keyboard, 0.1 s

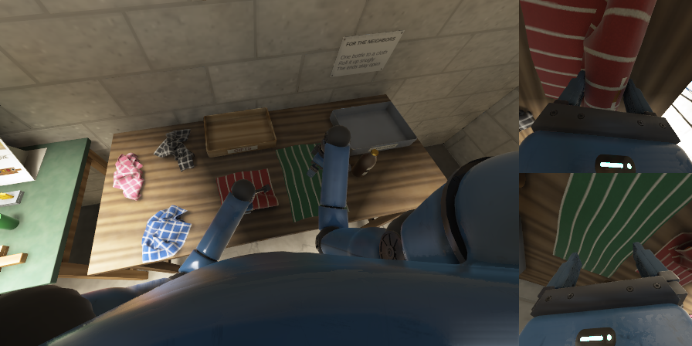R 239 726 433, -2 99 14, -63 9 -77, 94. L -59 818 302, -4 98 18, 19 18 -96, 67. Base. Camera 865, 0 88 48, 100 0 0

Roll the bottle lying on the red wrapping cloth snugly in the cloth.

L> a1 f1 w2 k3 l1 x10
